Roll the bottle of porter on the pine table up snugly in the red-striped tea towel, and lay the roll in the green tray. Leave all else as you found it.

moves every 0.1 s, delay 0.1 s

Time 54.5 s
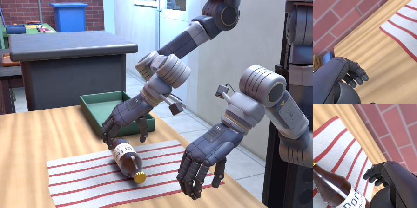C518 R483599468487594532407500464077t514501624i521592626m504593625r487593622l472594607e501563538 L528596408500600501593500536045t515483624i521423625m504423625r488422622l473420609e597596451

R501500502t501503500i500498500m500497500r500498500l500499501
R505499508497500499500t501512500i500490500m500489500r500489500l500491502 L501501507
R509499516494500498500t500513500i500489500m500488500r500488500l500489502 L502502516
R514499528490500496500t500512500i500489500m500488500r500488500l500489500 L502504529
R520499538486501494500i500497500m500498500r500495500l499497498e511524551 L502506540500500500500
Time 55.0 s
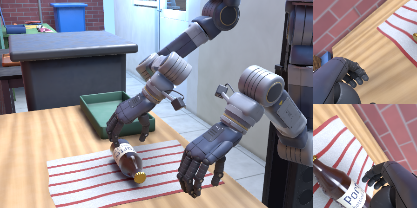C518 R486599472489596526407500464055t515512624i521582626m504582625r487582622l473582611e501566542 L528597412500600502593500536045t515483624i521423625m504423625r488422622l473420609e597596455

R524499545484501494500t500499500i500499500m500499500l499502498e521527560 L503508546
R526501547484500494500t500503500i500497500m500498500r500499500l500502499e533529564 L503510549
R527506543487500495500t501515498i499490499m500493499l500499500e541525558 L506512547e529492537
R527512539493501497500t500502500i500499500m500499500e541518551 L508514544e533487535
R527517536497501498500i500501500m500501500e535507547 L511516539
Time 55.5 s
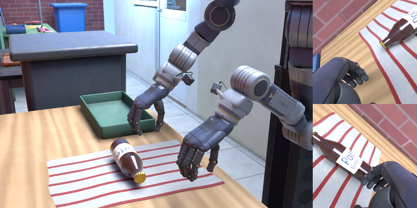C518 R499601495500600500407499464036t516523624i521573625m504575625r487578622l472580609e515580573 L530603437500600502593500536045t515483624i521423625m504423625r488422622l473420609e608594475

R528521534m500502500e524495546 L512518534
R524522527e513488537 L511517526
R517520518e505489524 L508515514e523487509
R511518509e501493514 L507515505e517493500
R508518504e501496508 L506516502
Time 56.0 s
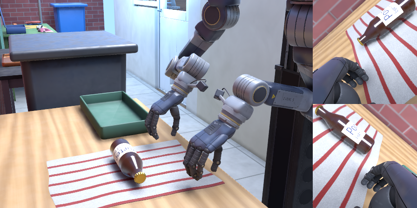C518 R511613509501600498406500465045t515517624i521576625m504577625r487578622l472580609e526577596 L535613451500600502593500536045t515483624i521423625m504423625r488422622l473420609e626584490

R505516502 L505515501
R503512501 L503511501
R501507501 L502506501
R501503500 L501503500
hold
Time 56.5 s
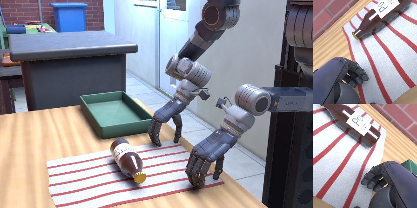C518 R512618509501600498406500465045t515517624i521576625m504577625r487578622l472580609e526576597 L536617451499600501593500536045t515483624i521423625m504423625r488422622l473420609e629581492

Rm500500501
Rt500501500i500499500r500499500l500499500 Li500501500r500501500
Rt500505500i500495500m500496501r500495500l500495500 L500502500t500495500i500505500m500504500r500505500l500504500
R499502499 L499502500500500500500
Ri500495500m500495500r500495500l500495500 L498502499i500505500m500504500r500505500l500504500
R499503499t500504500i500495500m500495500r500494500l500495500 L498502499t500496500i500505500m500504500r500505500l500504500
R498503499t500504500i500495500m500495500r500494500l500495500 L498502499i500505500m500504500r500505500l500504500
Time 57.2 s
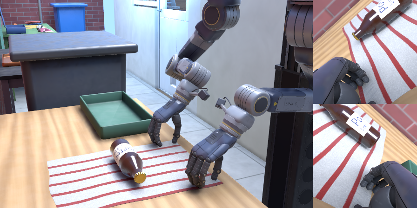C518 R512618509501600498406500465036t515520624i521570625m504572625r487571622l472573609e526577597 L535617451499600501593500536036t515480624i521429625m504428625r488429622l472426609e628582491

R497502499i500495500m500495500r500494500l500495500 L498502499t500496500i500505500m500504500r500505500l500505500
R497503499t500505500i500494500m500495500r500494500l500495500 L498502499t500496500i500505500m500504500r500505500l500505500
R498503499t500505500i500494500m500496500r500494500l500495500 L498502498t500496500i500506500m500504500r500505500l500505500
R498503499t500506500i500494500m500496500r500494500l501495500 L498502498t500496500i500506500m500504501r500505500l500505500
R497503499t500506500i500494500m500496501r500494500l501495500 L498502499t500495500i500506500m500504501r500505500l500505500
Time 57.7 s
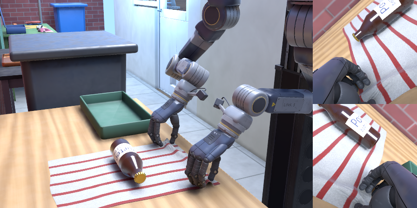C518 R511618508501600498406500465025t515524625i521563626m504566625r487562622l472566609e526577597 L534617450499600501593501536027t515477624i521435626m504434625r488436622l472433609e627583490

R497503499t500506500i500493500m500496501r500494500l500495500 L498502499500500500500t500495500i500506499m500505500r500505500l500506500
R498503499t500507499i500493499m500495500r500494500l500495500 L498502499t500495500i500507500m500505500r500505500l500506500
R498503499t500507500i500493500m500495500r500494500l500495500 L498502499t500495500i500506500m500505500r500505500l500506500
R498503499t500506500i500493499m500495500r500494500l500495500 L498502498t500494500i500505500m500505500r500505500l500506500
R498503499t500505500i500493499m500495500r500494499l500495500 L498502498t500494500i500507500m500505500r500506500l500506500
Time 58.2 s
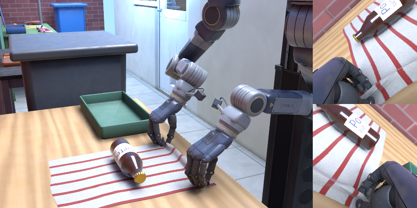C518 R509617508501600498406500465009t515532625i521553626m504558625r487552622l472558609e526577596 L532617450499600501593501536013t515471625i521444626m504441625r488444622l472442609e626584489

R497503499t500507500i500494499m500495500l500495500 L497502498t500494500i500506499m500505500r500506500l501506500
R497503499t500507500m500495500l500494500 L497502499t500494500i500506499m500505500r500506500l501506500
R497503499m500495500r500499500 L498502499t500494500i500504499m500505500
Rt500503499m500495500 L498502499t500493500m500505500
Rt501508498m500499499 L499503499t500496499i500501500
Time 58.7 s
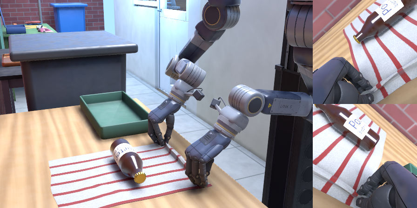C518 R508617507501600498406500465000t514534626i521549625m504551626r487547621l472550609e526577596 L531617449499600501593501536001t515465625i521450625m504449626r488452622l473451610e625585488

Rt502522493i499490496m500497498 Lt501481493i499510496m500504497
Rt504535485i498484492m500494496 Lt503468486i498518492m500508495
Rt506542479i496479490m501491495 Lt505459479i497522489m501510494
R498501500t506540479m501491495 L499501499
R497496500 L498496498m501508496
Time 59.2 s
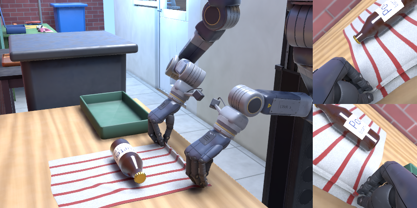C518 R508617507501600498406500465000t514538625i522549625m505550625r487547621l472549609e526577596 L531617449499600502593501536000t515464625i521450625m505452624r488453622l473451610e624585488

R495490499 L497489498
R495482498 L496482497
R495479498 L495480497
R496483498 L496483498
R498489499 L498489498
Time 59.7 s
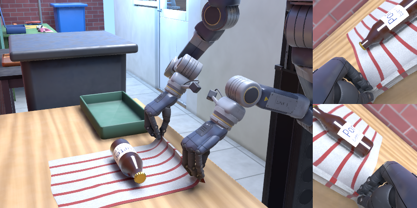C518 R505610506501600498406501465000t513538625i522549625m504551625r487547621l472549609e525579593 L528609448499600501593501536000t515464625i521450625m506452625r488453622l473451610e619590482

L500495499
L501498500
hold
hold
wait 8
R494492498 L495493497
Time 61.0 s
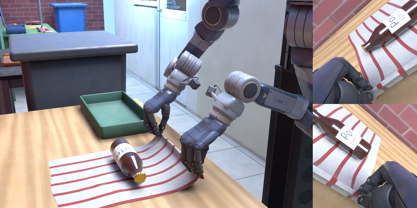C518 R504608506501600498406500465000t513539625i522549625m504551625r487547621l472549609e525579592 L528608448499600501593500536000t515463625i521450626m506452625r488453622l473451610e618590481

R486484495 L487485495
R477478491 L478477491
R470474489e478495481 L472473488
R471477489 L472477488
R475483490 L475483490
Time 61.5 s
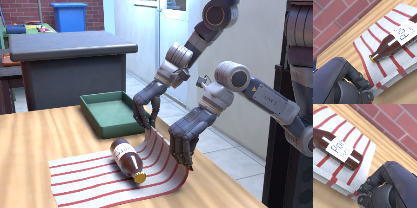C518 R495600503501600499406501465000t513539625i522549625m504551625r487547621l472549609e520579585 L519599445499600501593501536000t515463625i521450626m506452625r488453622l473451610e604596464

R478488492 L478488492
R478491493 L479491492
R474494492 L474494490
R469498490e484488494 L469497488
R473501491 L473501490
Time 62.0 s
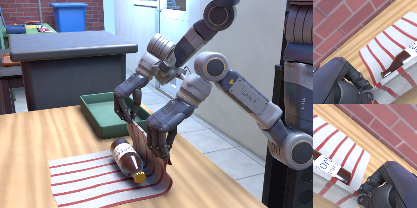C518 R481593497501600499406501465000t513539625i522549625m504551625r487547621l472549609e511574579 L505593440499600501593500536000t515463625i521450626m506452625r488453622l473451610e588594447

R479504493 L480504492
R481509493 L481509492
R479514493 L479514492
R482515494 L483515493
R488516497 L488515495
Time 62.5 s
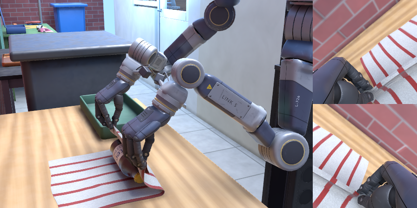C518 R468597492501600499406501465000t513539625i522549625m504551625r487547621l472549609e506571576 L492597435499600502593500536000t515463625i521450626m506452625r488453622l473451610e580592441

R492520498 L493520497
R495524499e506505502 L496524498
R499524500e506505503 L499523499
R501520502 L501519500
R502512502 L502511500
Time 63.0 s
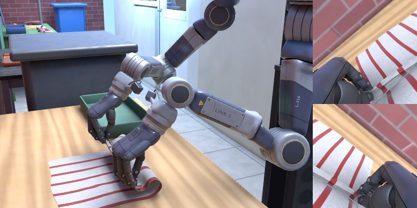C518 R464608490501600498406501465000t513539625i522549625m504551625r487547621l472549609e508573575 L488608433499600502593500535000t515463625i521450626m506452625r488453622l473451610e582592443

L502504500
hold
hold
hold
R499500501t506535483i497482492m500492496r500503501l499502501 L500499499t504463482i497521490m499507496r500499500l499499500
R498500500t503509498i499506502m499513503r498517505l495515503 L498499498t502478490i499509496m499499498r499493500l498493501
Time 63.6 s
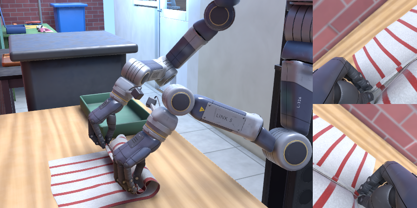C518 R464611490501600498406500465000t513539625i522549625m504551625r487547621l472549609e510575576 L488611433499600502593501536000t515463625i521450626m506452625r488453622l473451610e584593444

R498500500t502468502i501540503m500536503r498545504l496538500 L498499498t500499497i500492499m499489500r500487501l499485500
R498500500t503450499i500554499m501548500r500551499l502546494 L498499498t499511500i499485500m500484501r500485500l500484500
R498499500t501450497i499546496m501536498r501534497l504535491 L498499499t499515501i499483500m500485501
R498498500t500473495i499524495m500519497r503514497 L498498500t500512501i499489500m500490501r500492499l501493499
R497491502m500509498r501508497l502508496 L499492498t500504500r500495500e496497492
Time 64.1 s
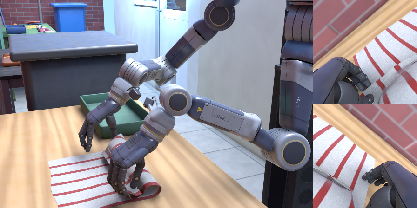C518 R462611490501600499406500465085t515497625i521597627m504597627r486599624l470597606e509574575 L486611432499600501593500536018t515470624i521436626m504437625r487437622l472434610e582593443

R496482505t500498499 L501484496i500501500
R493473512500500501500 L502477496500500501500l500499500
R489469521499499503500r500501500 L504474500499500503500
R484473533499500504500e502492524 L509476514498500506500
R480480541499500506500e509495530 L513481528496500508500
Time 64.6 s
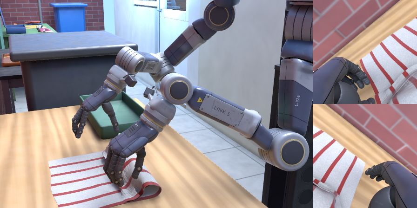C518 R458601495499600498407498464096t515488623i521606624m504606625r487607621l473603603e507571579 L486602431497600501593503536026t515474624i521433626m504432625r487433622l472430609e580591439

R479485543498500507500e515498530 L516486539495500510500
R482488540498500506500e516500526 L517489546495500512500
R486491531499500505500e513500519 L517494548495500513500
R491493520 L516499547495500512500
R496496509500500502500 L512507546495500511500
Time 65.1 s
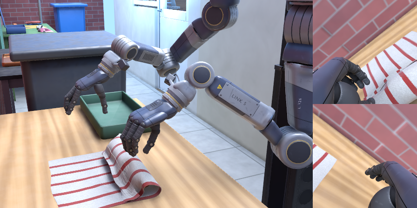C518 R446592517488599495407487465096t515488623i521606624m504606625r487607622l472603603e515570594 L494595454475596491590527534026t515474624i521433626m504432625r487432622l472430609e597596456

R499499502 L509514545496500510500
L506518543496500510500
L505518538497500509500
L504514528498500506500
L502509518499500504500
